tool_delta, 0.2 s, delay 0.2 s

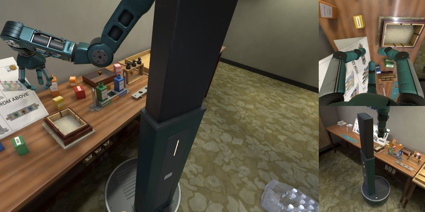R -471 441 643, 0 100 -1, 37 -1 -93, 35, tips 0 -26 152, 22 13 152, -22 13 152. Base. Camera 634, 7 61 79, 99 -12 0

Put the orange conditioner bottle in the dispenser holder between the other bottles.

R513431502500500474501t500500500i500500500m499500500 B500500500
